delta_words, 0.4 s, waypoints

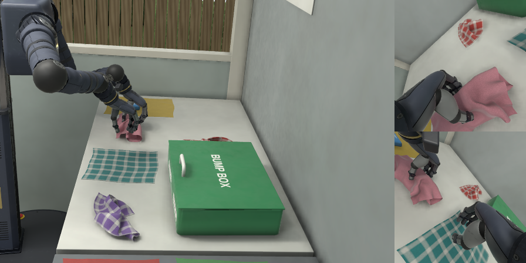R -220 724 1670, 0 100 0, 87 0 50, 29, tips 15 25 124, 21 69 126, 4 69 125, -13 69 121, -27 71 109. L -202 787 1909, -9 100 -1, -99 -9 -13, 49, tips 18 0 124, 20 -65 126, 4 -63 126, -13 -61 123, -28 -77 109. Base. Camera 832, 3 39 92, 100 -8 0

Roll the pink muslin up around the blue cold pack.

R right 0 close 1t500500500i500500499m500500500r500500500l500500500 L right 10 up 28 away 4 tipright 3 close 15t498473499i500514495m500509497r501506498l500501500 B500500500
